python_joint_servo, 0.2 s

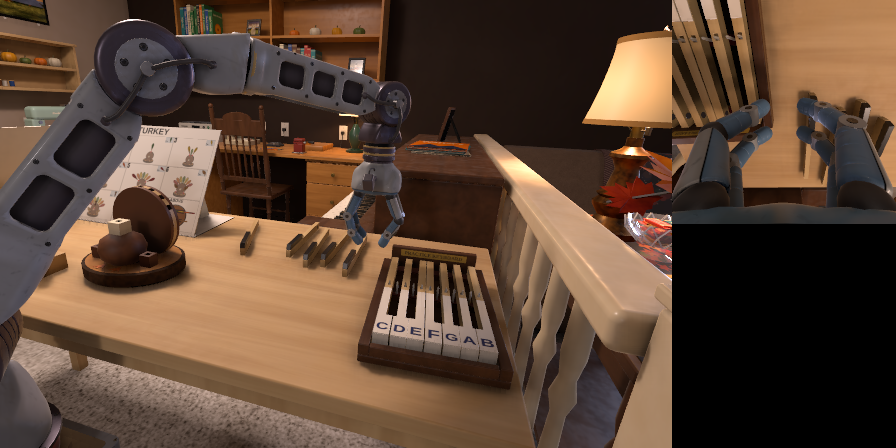R joints 44 32 69 0 80 -136, 759 -443 96, -1 1 -100, -2 100 1, 29, tips 18 -23 147, 18 23 147, -18 23 146, -18 -23 147. Torso joints 116. Camera 77 -564 344, 91 26 -31, 29 -96 3
arm.servo_j([0.776, 0.554, 1.196, -0.004, 1.404, -2.369])
arm.gripper.move(0.029)
arm.move_thumb(0.018, -0.023, 0.147)
arm.move_index(0.018, 0.023, 0.147)
arm.move_middle(-0.018, 0.023, 0.146)
arm.move_ring(-0.018, -0.023, 0.147)
torso.move(0.116)

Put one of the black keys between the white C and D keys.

arm.servo_j([0.697, 0.550, 1.233, 0.005, 1.369, -2.294])
arm.gripper.move(0.030)
arm.move_ring(-0.018, -0.023, 0.146)
